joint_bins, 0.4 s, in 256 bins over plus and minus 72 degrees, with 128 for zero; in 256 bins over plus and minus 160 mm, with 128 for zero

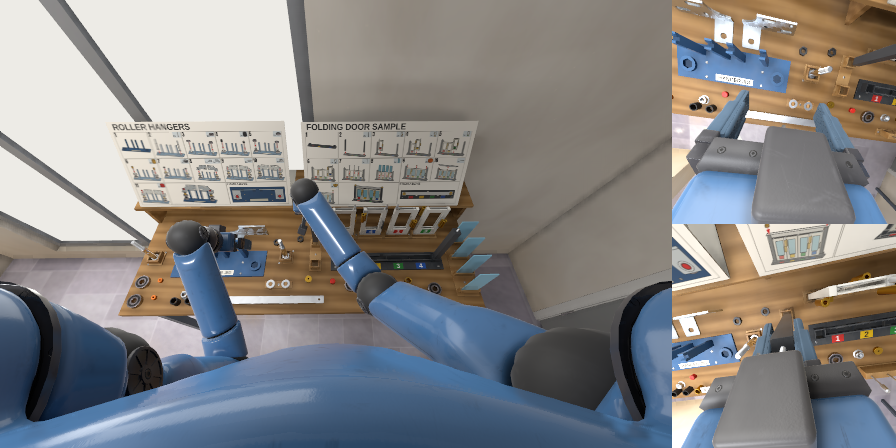R joints -35 30 75 -11 -87 33, 591 85 243, 34 0 -94, 1 -100 0, 28. L joints 21 -4 130 8 -104 -17, 438 320 293, 39 0 -92, 0 -100 0, 94. Torso joints 845. Base. Head 0 58. Camera 100 0 956, 53 0 -85, 0 -100 0

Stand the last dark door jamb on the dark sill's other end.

132 113 153 129 118 123 0 128 128 128 128 128 128 255 128 128 128 128 128 128
